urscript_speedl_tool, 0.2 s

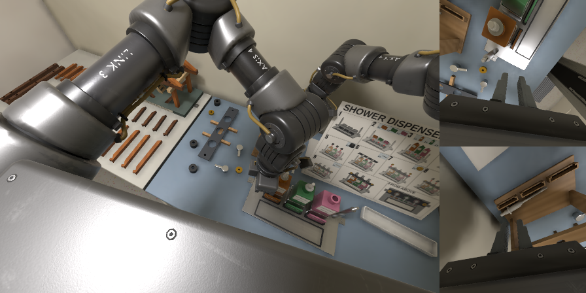R 303 555 486, -15 98 13, -68 -1 -74, 18. L 121 513 187, 0 100 0, -20 0 -98, 21. Base. Camera 677, 0 85 52, 100 0 0

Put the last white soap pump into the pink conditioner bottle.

speedl(in_tool([0.020, -0.024, 0.151, 0.02, -0.06, -1.04]), a=5) # right
rq_move(214) # right
speedl(in_tool([0.000, 0.000, 0.000, 0.00, 0.00, 0.00]), a=5) # left
rq_move(207) # left
set_base([0.000, 0.000, 0.00])
